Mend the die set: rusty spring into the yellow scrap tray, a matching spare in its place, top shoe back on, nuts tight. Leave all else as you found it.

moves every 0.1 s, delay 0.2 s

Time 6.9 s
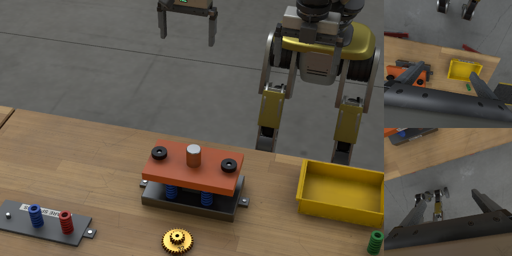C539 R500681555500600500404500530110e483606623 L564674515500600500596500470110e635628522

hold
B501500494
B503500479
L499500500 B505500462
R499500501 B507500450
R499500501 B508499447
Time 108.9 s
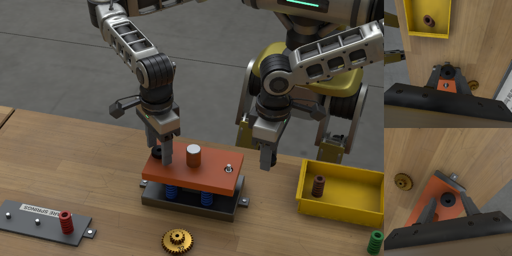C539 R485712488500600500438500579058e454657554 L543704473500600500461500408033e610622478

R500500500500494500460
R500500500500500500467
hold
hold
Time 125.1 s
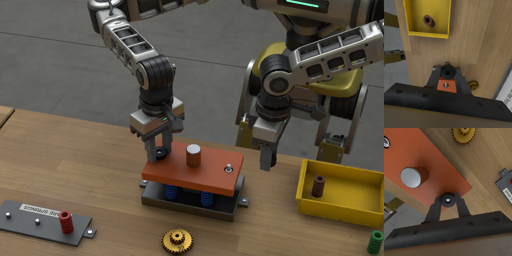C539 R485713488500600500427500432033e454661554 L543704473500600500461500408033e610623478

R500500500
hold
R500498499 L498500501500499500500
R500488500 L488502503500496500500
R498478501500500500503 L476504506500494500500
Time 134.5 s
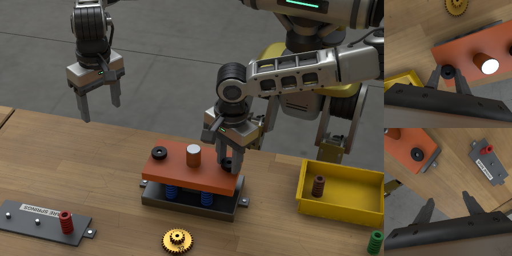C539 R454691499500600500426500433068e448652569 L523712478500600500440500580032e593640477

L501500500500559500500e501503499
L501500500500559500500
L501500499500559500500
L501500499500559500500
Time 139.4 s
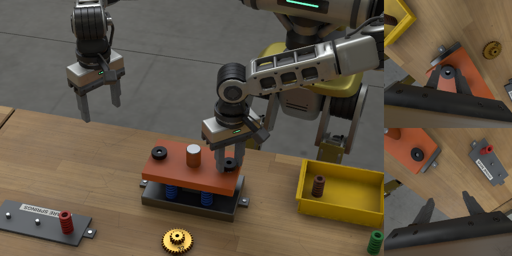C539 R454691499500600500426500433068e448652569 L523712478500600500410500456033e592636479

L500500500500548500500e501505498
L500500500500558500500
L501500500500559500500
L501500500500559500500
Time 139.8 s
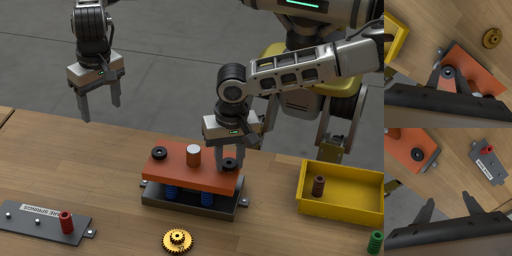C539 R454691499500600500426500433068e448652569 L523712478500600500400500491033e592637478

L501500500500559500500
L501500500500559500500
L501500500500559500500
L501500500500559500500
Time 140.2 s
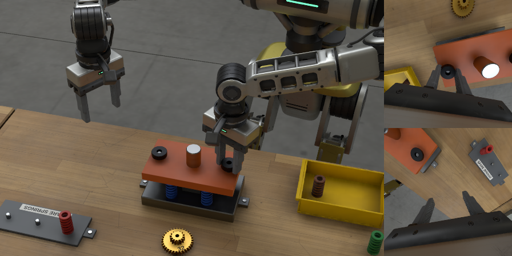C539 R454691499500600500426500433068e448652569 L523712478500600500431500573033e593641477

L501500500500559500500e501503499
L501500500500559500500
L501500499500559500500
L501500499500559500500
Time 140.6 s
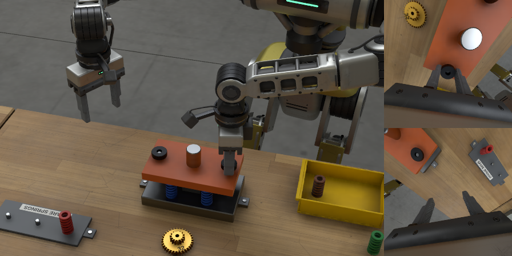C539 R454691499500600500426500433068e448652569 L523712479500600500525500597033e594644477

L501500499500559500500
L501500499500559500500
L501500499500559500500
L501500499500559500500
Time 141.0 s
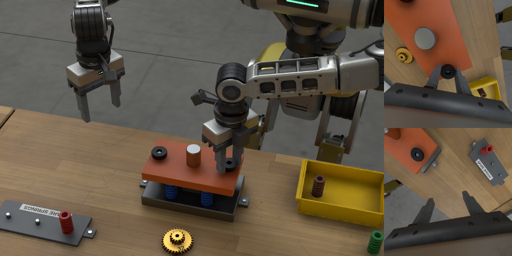C539 R454691499500600500426500433068e448652569 L523712479500600500591500541033e594646476

L501500499500559500500
L501500499500559500500
L500500499500559500500e501499500
L500500499500559500500
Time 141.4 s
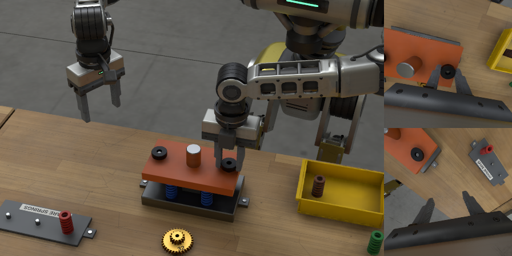C539 R454691499500600500426500433068e448652569 L523712479500600500589500454033e595648476

L500500499500555500500
L500500499500535500500
hold
hold
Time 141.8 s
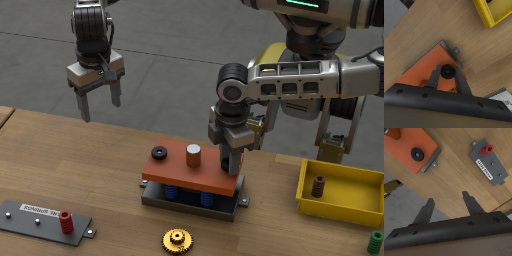C539 R454691499500600500426500433068e448652569 L523712479500600500532500405033e595648476

L500500499500500500500
hold
L500500499500500500525
hold
hold
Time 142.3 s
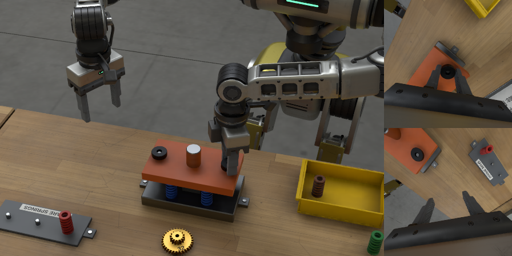C539 R454691499500600500426500433068e448652569 L523712479500600500521500402033e595649476

hold
L500500501500495500500
L500500501500475500500
L500500500500453500500
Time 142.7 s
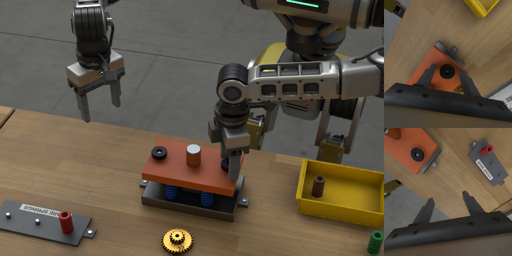C539 R454691499500600500426500433068e448652569 L523712478500600500522500403058e595649475

L500500500500443500500
L500500500500441500500
L500500500500441500500
L500500500500441500500
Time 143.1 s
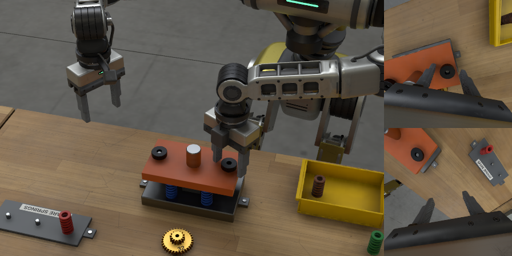C539 R454691499500600500426500433068e448652569 L523712478500600500580500440058e595648476

L500500501500441500500e500494501
L500500501500441500500
R500500500 L500500500500441500500
L499500500500441500500
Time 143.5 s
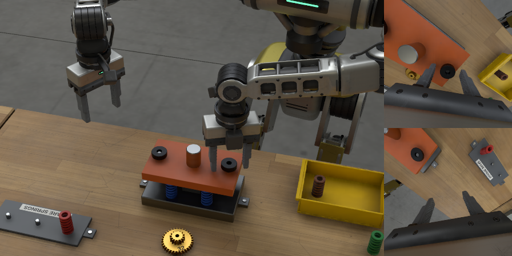C539 R454691499500600500426500433068e448652569 L523712478500600500597500525058e594646476

L500500500500441500500
L500500500500441500500e500494501
L500500500500441500500
L500500500500441500500
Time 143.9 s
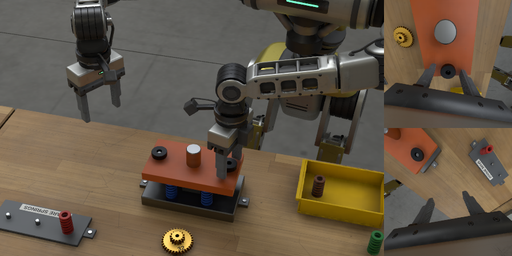C539 R454691499500600500426500433068e448652569 L523712478500600500540500591058e594645476

L500500500500441500500
L500500500500441500500e499492502
L500500500499441500500
L500500500499441500500
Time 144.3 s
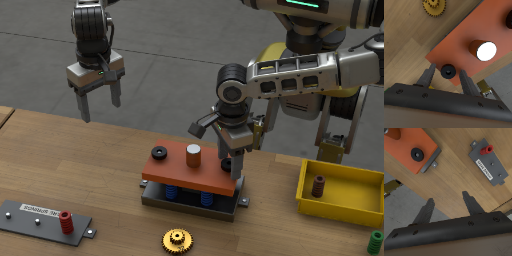C539 R454691499500600500426500433068e448652569 L523712479500600501454500589058e594642477

L500500500500441500500
L500500500500441500500
L500500500500441500500
L500500500500445500460
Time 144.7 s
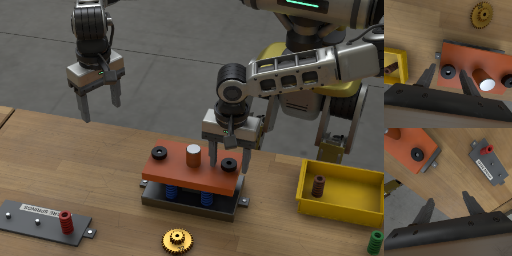C539 R454691499500600500426500433068e448652569 L523712478500600500402500519058e593639478

L500500500500466500460
L500500500500488500460
L500500500500498500490
L500500500500504500490
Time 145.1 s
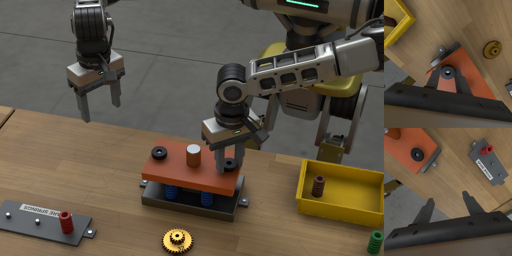C539 R454691499500600500426500433068e448652569 L523712478500600500410500456033e592636479

L500500500500525500490e500500500
L500500500500547500500
L500500500500557500500
L501500500500559500500
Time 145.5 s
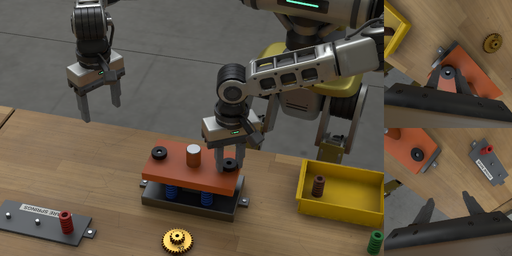C539 R454691499500600500426500433068e448652569 L523712478500600500402500480033e592636479

L501500500500559500500
L501500500500559500500
L501500500500559500500
L501500500500559500500
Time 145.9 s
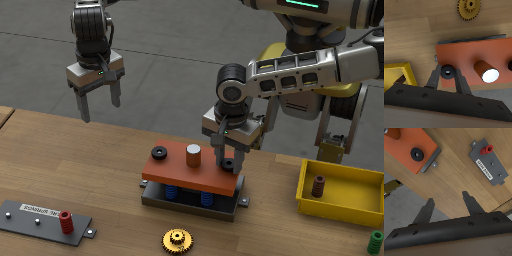C539 R454691499500600500426500433068e448652569 L523712478500600500423500564033e593640477

L501500500500559500500
L501500500500560499500
L501500500500560500500
L501500499500559500500e502503499
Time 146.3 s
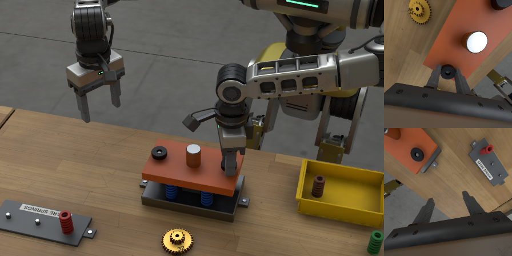C539 R454691499500600500426500433068e448652569 L523712479500600500503500600033e594643477

L501500499500559500500
L501500499500559500500
L501500499500559500500
L501500499499559500500
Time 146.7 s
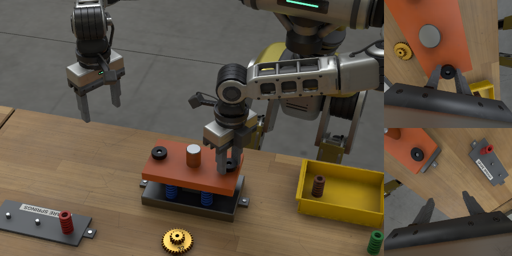C539 R454691499500600500426500433068e448652569 L523713479500600500586500550033e594646476

L501500499499559500500
L501500499500559500500
L500500499500559500500
L500500499500559500500e500500500
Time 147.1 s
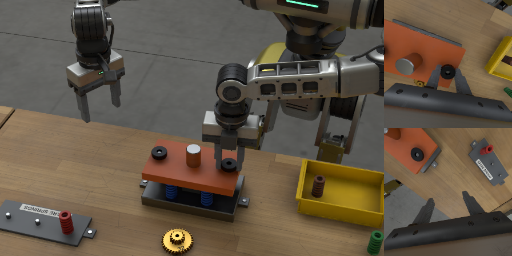C539 R454691499500600500426500433068e448652569 L523713479500600500597500474033e594648476

L500500499500559500500
L500500499500555500500
L500500499500534500500
L500500499500512500500
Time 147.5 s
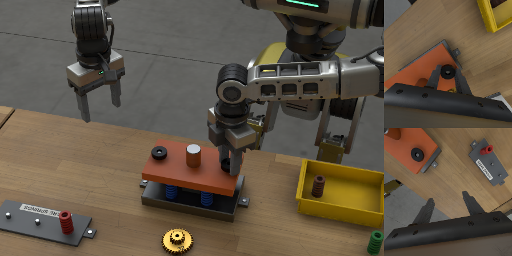C539 R454691499500600500426500433068e448652569 L523713479500600500541500409033e595648476

hold
hold
L500500499500499500525
hold
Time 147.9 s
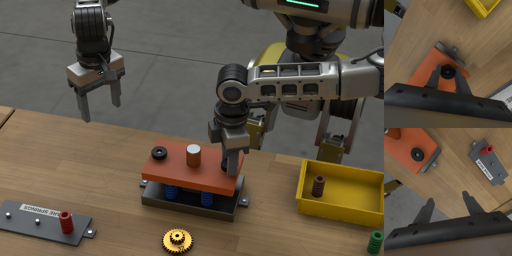C539 R454691499500600500426500433068e448652569 L523713479500600500521500402033e595649476

hold
L500500501500500500500
L500500501500496500500
L500500501500477500500
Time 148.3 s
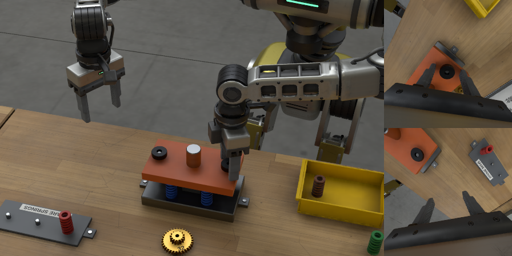C539 R454691499500600500426500433068e448652569 L523713478500600500522500402058e595649475

L500500500500456500500
L500500500500446500500
L500500500500445500500
L500500500500445500500
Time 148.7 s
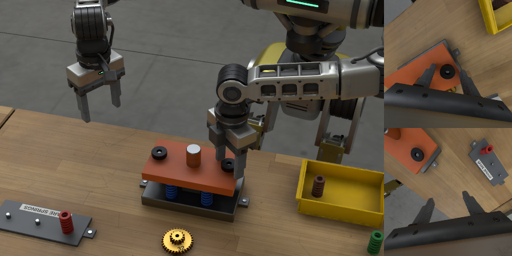C539 R454691499500600500426500433068e448652569 L523713478500600500562500422058e595649476

L500500500500444500500e499494501
L499500500500444500500
L499499500500445500500
L500500500500445500500
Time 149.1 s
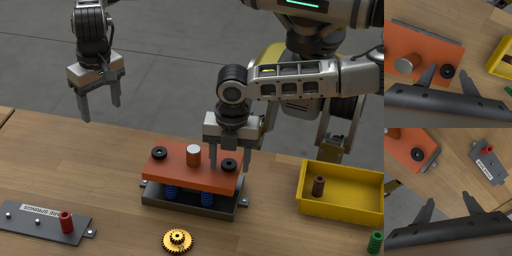C539 R454691499500600500426500433068e448652569 L523713478500600500600500495058e594647476

L500500500500445500500
L500500500500445500500
L500500500500444500500
L500500501500444500500e500493501
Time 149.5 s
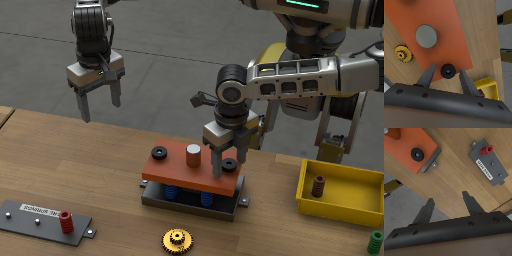C539 R454691499500600500426500433068e448652569 L523713478500600500570500571058e594646476

L500500501500445500500
L500500500500445500500
L500500499500445500500
L500500500500444500500
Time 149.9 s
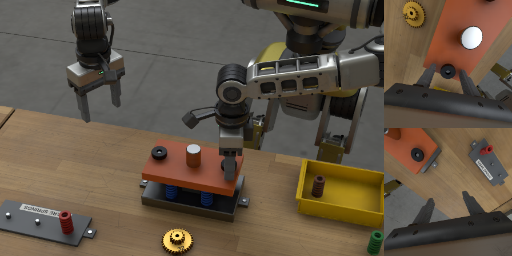C539 R454691499500600500426500433068e448652569 L523713479500600500494500600058e594643477

L500500501500444500500
L500500500500445500500e498490503
L500500500500445500500
L500500500500445499500
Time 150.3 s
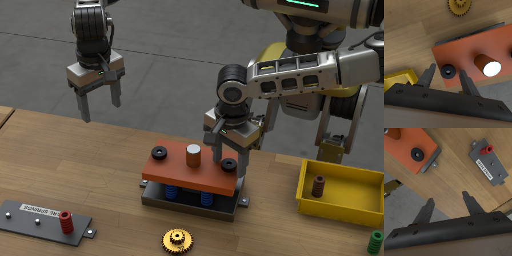C539 R454691499500600500426500433068e448652569 L523713479500600500415499553058e593640477

L500500500500445499500
L500500500500444500500
L500500500500444500500
L500499500500445500500
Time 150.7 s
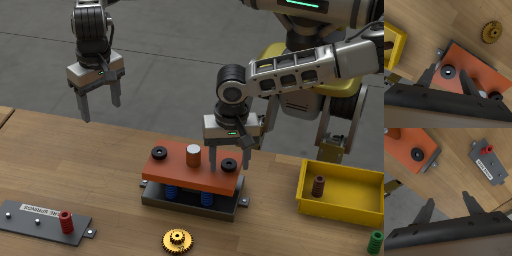C539 R454691499500600500426500433068e448652569 L523713478500600500404500471058e592637479

L500500499500449500460
L500500500500468500460
L500500500500489500460
L500500500500498500490
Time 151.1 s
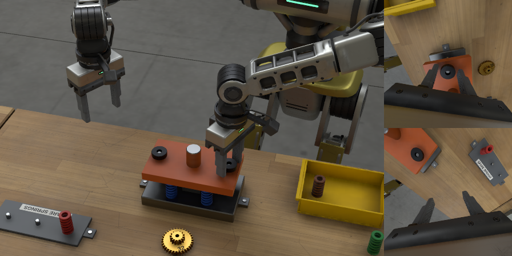C539 R454691499500600500426500433068e448652569 L523713478500600500442500418033e592634480

L500500500500500500490
L500500500500501500490
hold
L500500500500500500500
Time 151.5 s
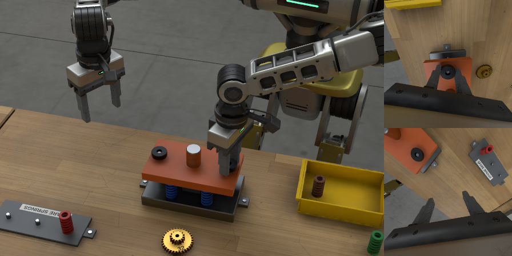C539 R454691499500600500426500433068e448652569 L523713478500600500446500416033e591634480

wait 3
L500500500500525500500
L500500500500550500500
L500500500500558500500
L500500500500559500500
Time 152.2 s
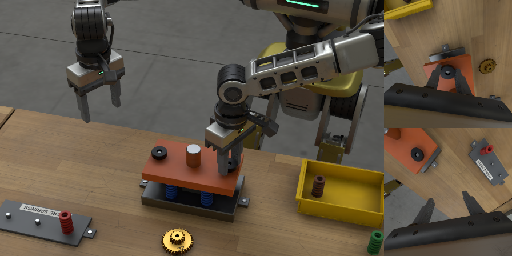C539 R454691499500600500426500433068e448652569 L523713478500600500419500441033e592636479

L500500500500559500500
L500500500500559500500
L501500500500559500500
L501500500500559500500
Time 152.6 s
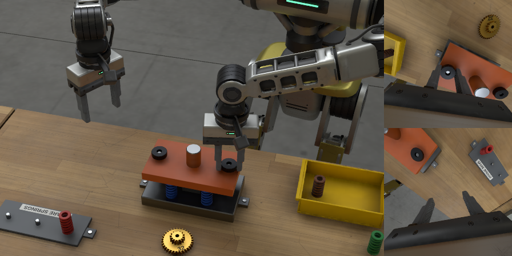C539 R454691499500600500426500433068e448652569 L523713478500600500404500527033e593640478

L501500500500559500500e501503499
L501500500500559500500
L501500500500559500500
L501500500500559500500
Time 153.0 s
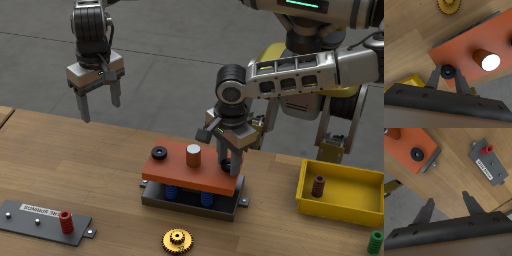C539 R454691499500600500426500433068e448652569 L523713478500600500451500587033e593642477

L501500500500559500500
L502500500500560500500
L501500499500560500500
L501500499500559500500
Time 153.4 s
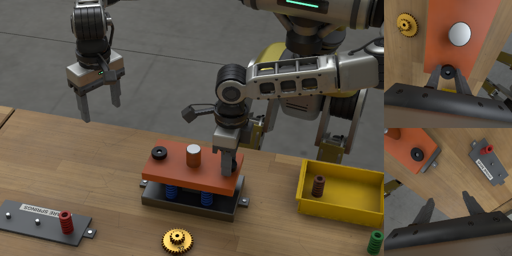C539 R454691499500600500426500433068e448652569 L523713479500600500537500593033e594644476

L501500499500559500500
L501500499500559500500
L501500499500559500500e500499500
L501500499500559500500
